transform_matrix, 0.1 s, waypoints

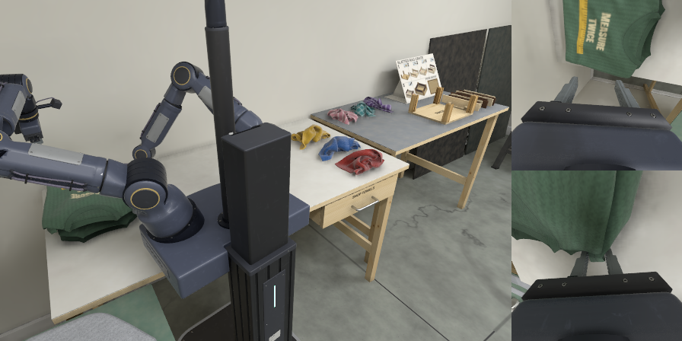R 378 156 859, -6 29 -95, 19 -93 -30, 32. L 510 382 1143, 27 -3 -96, -96 10 -28, 70. Base. Camera -683 406 1589, 69 -52 -50, -62 -79 -3
right matrix: 0.979 0.193 -0.058 0.378 0.202 -0.935 0.292 0.156 0.003 -0.298 -0.955 0.859; gripper: 0.032
left matrix: -0.102 -0.956 0.274 0.510 -0.995 0.099 -0.025 0.382 -0.003 -0.275 -0.961 1.143; gripper: 0.070
base: 0.000 0.000 0.000

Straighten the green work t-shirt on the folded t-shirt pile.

right matrix: 0.980 0.197 -0.026 0.377 0.198 -0.976 0.094 0.162 -0.007 -0.098 -0.995 0.859; gripper: 0.024
left matrix: -0.102 -0.956 0.274 0.511 -0.995 0.099 -0.025 0.382 -0.004 -0.275 -0.961 1.142
